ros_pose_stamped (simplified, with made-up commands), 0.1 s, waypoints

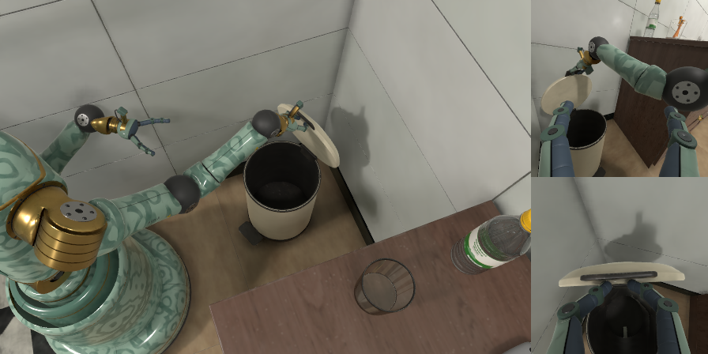R 644 -298 601, 69 -17 -70, -25 -97 -1, 14, tips 0 -13 96, 0 13 97. L 374 -63 689, 33 -94 -7, -93 -34 13, 83, tips 0 50 96, 0 -49 97. Camera 106 -552 1545, 34 23 -91, 55 -83 -1
right_pose: {position: {x: 0.6436, y: -0.2979, z: 0.6009}, orientation: {x: 0.914, y: -0.116, z: 0.385, w: 0.046}}
right_gripper: {position: 0.0143}
right_thumb: {thumb_x: 0.0000, thumb_y: -0.0126, thumb_z: 0.0964}
right_index: {index_x: 0.0000, index_y: 0.0126, index_z: 0.0971}
left_pose: {position: {x: 0.3739, y: -0.0626, z: 0.6887}, orientation: {x: 0.624, y: -0.383, z: 0.528, w: 0.429}}
left_gripper: {position: 0.0832}
left_thumb: {thumb_x: 0.0000, thumb_y: 0.0497, thumb_z: 0.0964}
left_index: {index_x: 0.0000, index_y: -0.0494, index_z: 0.0967}

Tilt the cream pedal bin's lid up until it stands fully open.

right_pose: {position: {x: 0.6435, y: -0.2986, z: 0.6016}, orientation: {x: 0.915, y: -0.116, z: 0.383, w: 0.047}}
right_gripper: {position: 0.0144}
right_index: {index_x: 0.0000, index_y: 0.0125, index_z: 0.0971}
left_pose: {position: {x: 0.3738, y: -0.0618, z: 0.6705}, orientation: {x: 0.623, y: -0.384, z: 0.530, w: 0.428}}
